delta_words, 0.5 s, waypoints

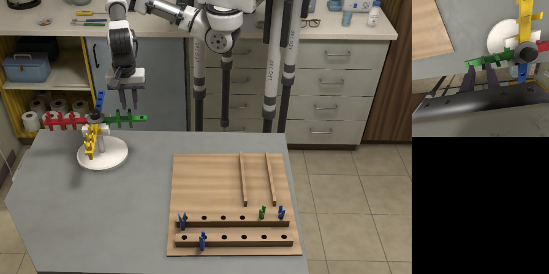R -237 818 1125, 1 100 0, -100 1 -4, 24. Base. Camera 1030, 0 64 76, 100 0 0

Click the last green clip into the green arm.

R right 89 up 31 near 69 cw 9 B501500500
